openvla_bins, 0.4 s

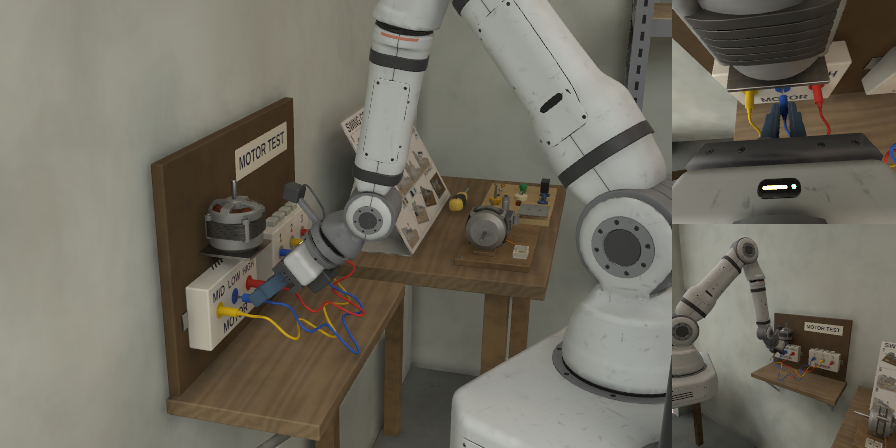R -110 103 1228, -72 55 43, 30 -31 90, 12. Base. Camera 619, -1 -94 -33

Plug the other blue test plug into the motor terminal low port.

124 128 129 129 128 129 0 128 128 128
